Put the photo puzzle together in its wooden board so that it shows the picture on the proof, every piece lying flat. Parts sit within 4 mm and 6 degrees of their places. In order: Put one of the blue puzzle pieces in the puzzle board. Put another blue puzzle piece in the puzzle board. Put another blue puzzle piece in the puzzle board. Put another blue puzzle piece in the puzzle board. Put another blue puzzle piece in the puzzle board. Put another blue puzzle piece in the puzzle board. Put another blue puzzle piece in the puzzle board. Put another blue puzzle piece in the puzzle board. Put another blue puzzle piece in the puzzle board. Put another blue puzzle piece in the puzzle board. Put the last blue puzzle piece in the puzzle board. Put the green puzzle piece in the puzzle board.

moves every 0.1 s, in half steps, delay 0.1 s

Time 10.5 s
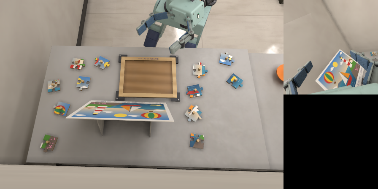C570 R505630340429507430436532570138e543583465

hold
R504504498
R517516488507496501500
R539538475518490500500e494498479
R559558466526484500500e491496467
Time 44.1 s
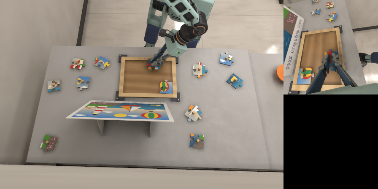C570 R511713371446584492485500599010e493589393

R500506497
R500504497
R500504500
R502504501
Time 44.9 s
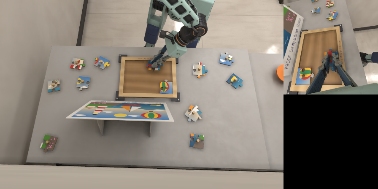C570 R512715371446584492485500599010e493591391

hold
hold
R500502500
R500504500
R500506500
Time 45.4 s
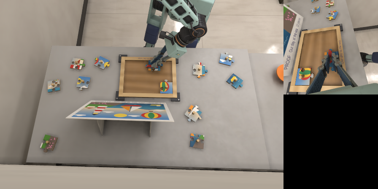C570 R512716371446584492485500599010e493591391

R500506500
R500504500
hold
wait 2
R500500500500498500519
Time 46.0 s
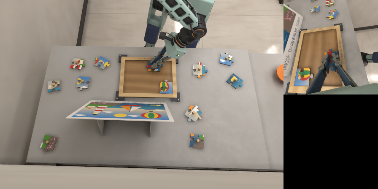C570 R511717371446584492485500599010e493592390

hold
hold
R500500500
hold
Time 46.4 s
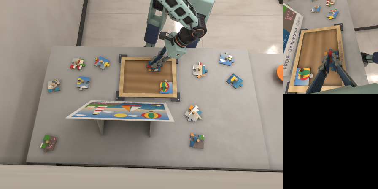C570 R511717371446584491484500599012e493592390

hold
hold
hold
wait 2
R500490500500500500504
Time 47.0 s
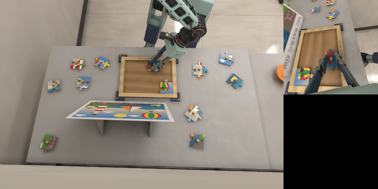C570 R511717371446584491484500599030e493592390

R501478498
R508464491500496500500
R515454479500488500526e509464523
R530458457500478500500e515472513
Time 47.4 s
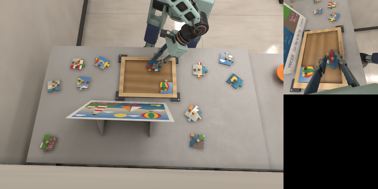C570 R513711369447584490482500598035e494588393

R542472436500466500540e524484496
R556486419500458500539e527498480
R564494410500452500500e524510473
R566498404499448502500e522514474
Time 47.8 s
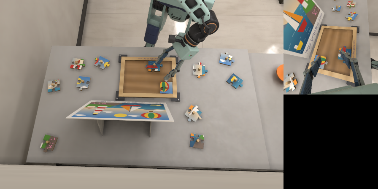C570 R523706355451584477457500590086e498584393

R566500404497448500500e519514477
R568500405498448499500e515514479
R568500405498448499500e511514480
R565500406498448499500e508516484
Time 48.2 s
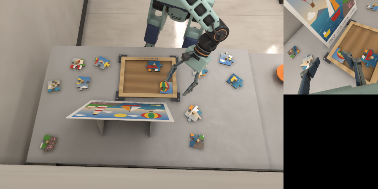C570 R537706334463584460426500567090e502587387

R565500408498450499500e507518485
R560500415498454499500e507518485
R553500427498460499500e503516487
R535500448498472499500
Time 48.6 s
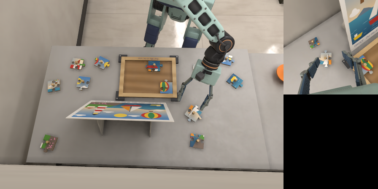C570 R551706315479584450407500538090e505590383

R520500470498482499500
R509500486498490499500
hold
hold
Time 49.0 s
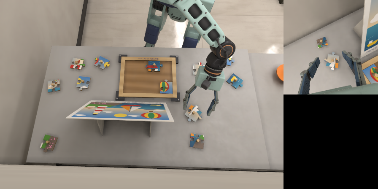C570 R555706309486584447403500526090e506592381

hold
hold
R500516503500500500465
R501532506500500500460
R502542504500500500460
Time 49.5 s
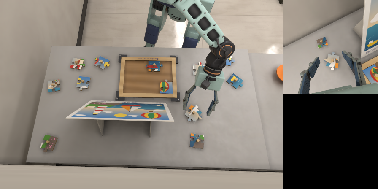C570 R554707309486584447403500526088e505593381

R502544504500500500460e497536482
R500540503500500500461
R500530500500500500472
R500518500
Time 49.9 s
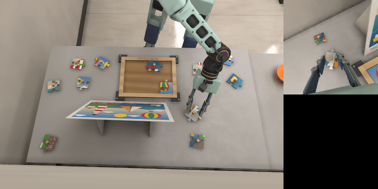C570 R555716310486584447403500526038e505600377

R500508500
R500502500
hold
R500500500500500500476
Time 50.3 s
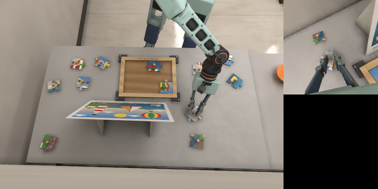C570 R555718310486584447403500526024e505602376

R500500500
hold
hold
hold
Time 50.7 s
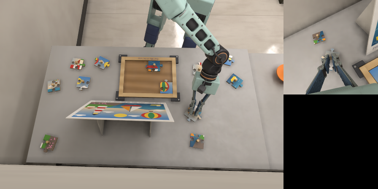C570 R555719310486584447403500526011e505602376

hold
hold
hold
R500488500
R499472502
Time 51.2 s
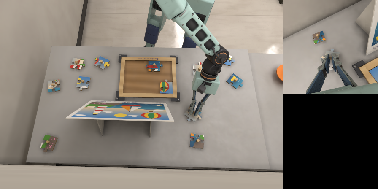C570 R555719310486584447403500526010e505602376

R492450509500498500500
R481438520501492498500e475444546
R460446539501484498500e454442566
R442464558500478500500e442446579
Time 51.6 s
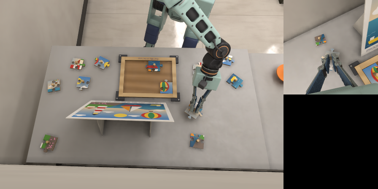C570 R553709312488584447403501524010e503593382

R427482572500472500500e433454590
R420496582502468501500e430462601
R417502585502466501500e433470610
R416502586502466501500
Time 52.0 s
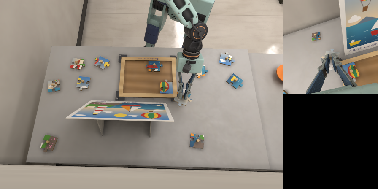C570 R538704327498584445400500504010e489583401

R419502586501468498500
R419504586501468498500
R425508578502470501500e470490605
R435512566502474501500e474500585
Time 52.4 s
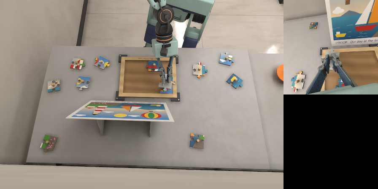C570 R521704346512584446402501479010e479577428

R455522546502484501500e475516552
R470532527500490500500e474528525
R487534513e474534507
R496530502e476534498
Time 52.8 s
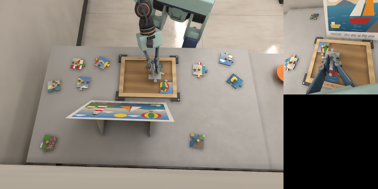C570 R510708357519584449406500465010e473581441

R498520499502500501500e484522494
R500510500
R500502500
hold
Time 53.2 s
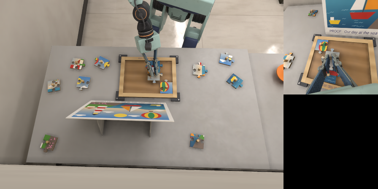C570 R510713357520584449407501464010e469586441

hold
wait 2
R503502500
R505504497
R505506497500498500500
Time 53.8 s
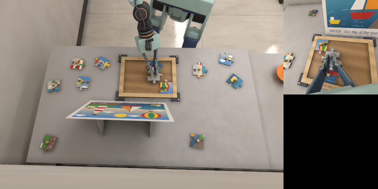C570 R510713357520584449407500465010e469586441

hold
R500504500
hold
R500504500
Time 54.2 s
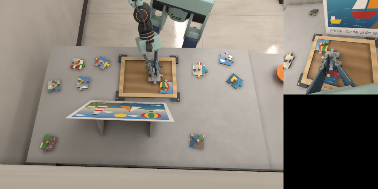C570 R510714356520584449407501464010e468587440

R500506500
R500506500
hold
hold
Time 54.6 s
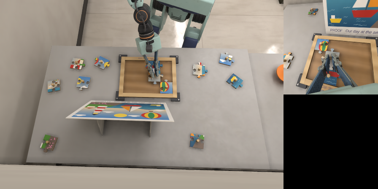C570 R511715356520584449407501464010e467589440

hold
hold
R500504500
R499506502
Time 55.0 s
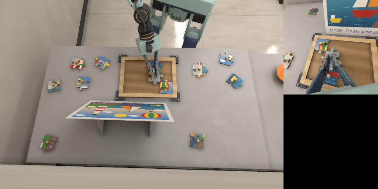C570 R510715356520584449407500464010e467589440

R499506502
R499506502
R500504500e493510505
hold
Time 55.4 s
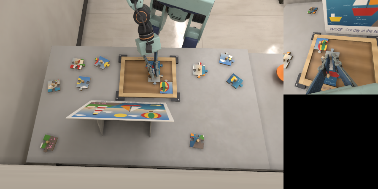C570 R510717357520584449407501464010e466590440

hold
hold
R500500500500500500519
hold
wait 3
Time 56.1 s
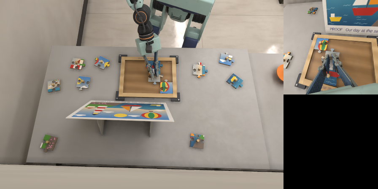C570 R510717357520584449407501464011e466591440

hold
hold
hold
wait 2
R500490500500500500504
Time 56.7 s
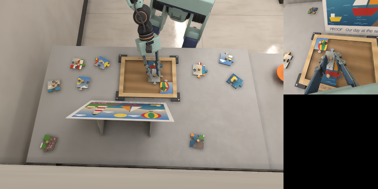C570 R510717357520584449407501464030e466591440

R503480500
R514464496
R529454487500500500526
R553460471
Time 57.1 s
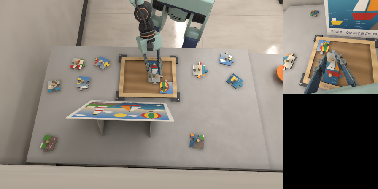C570 R512711356520584449407501464035e469586440

R575474456500500500540
R594486440500500500539
R600494429
R599498418
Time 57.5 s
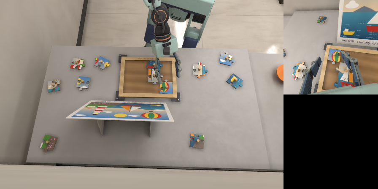C570 R529706345520584450407500464086e474582428

R591500409498498499500
R581500398e553520398
R568500393e562514409
R554498387e570508418
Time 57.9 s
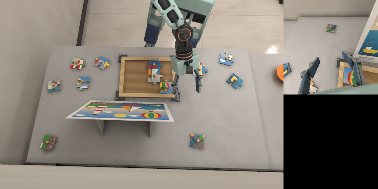C570 R548706325521584450407501463090e483587404

R542498379e572508425
R525498375e566514435
R511496374499498502500e546534444
R499496382e514556455
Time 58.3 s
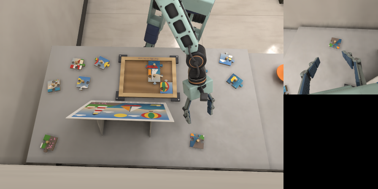C570 R557706298521584450407501463090e500589387

R490498399
R487500427
R490498456
R491498480
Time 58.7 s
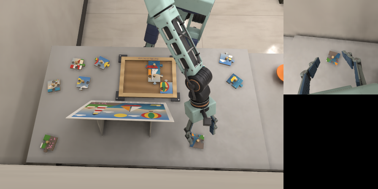C570 R556706280521584451408501462090e501601379

hold
hold
hold
R498500499
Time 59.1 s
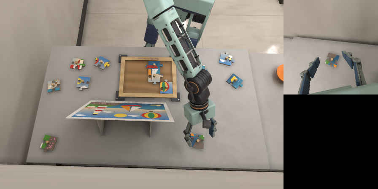C570 R555706278521584450407500462090e501602378

hold
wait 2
R502514501501500498465
R504530501501500498460
R504542501500500500460
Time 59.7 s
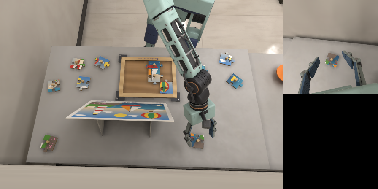C570 R555707278521584450407501462089e501603378

R503544503499500502460
R502538501500500500460
R500530500500500500471
R500518500
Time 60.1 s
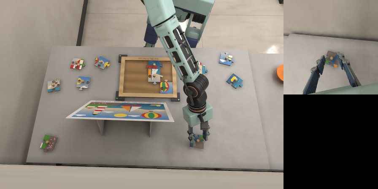C570 R556716278521584450407501462039e503607375

R502508501
R500502500
hold
R500500500500500500476
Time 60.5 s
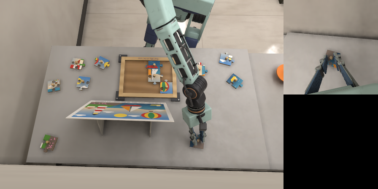C570 R556718279521584450407500462024e504608374

hold
hold
hold
hold
